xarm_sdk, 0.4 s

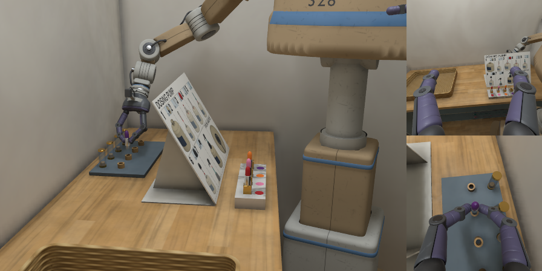R 178 -619 940, 61 9 -79, 15 -99 0, 9, tips 0 -12 145, 0 13 146. L 310 130 1329, 29 -95 -15, -96 -29 -3, 126, tips 0 75 146, 0 -74 147. Base. Camera 1201 169 1354, -85 -43 -30, -45 89 -1
right.set_servo_cartesian([177.7, -619.4, 940.5, 179.8, -38.1, 8.9])
right.set_gripper_position(61)
right.move_thumb(0.0, -12.4, 145.2)
right.move_index(0.0, 13.3, 145.8)
left.set_servo_cartesian([310.3, 129.7, 1329.3, -167.1, -81.2, -86.1])
left.set_gripper_position(850)
left.move_thumb(0.0, 74.6, 146.0)
left.move_index(0.0, -74.1, 146.5)
base.move(0.0, 0.0, 0.0)

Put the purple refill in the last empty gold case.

right.set_servo_cartesian([227.7, -594.1, 1021.4, 180.2, -43.9, 16.4])
right.set_gripper_position(0)
right.move_thumb(0.0, 9.0, 134.0)
right.move_index(0.0, -18.3, 127.8)
left.set_servo_cartesian([310.4, 129.7, 1329.3, -166.9, -81.3, -86.3])
base.move(0.1, 0.0, 0.0)
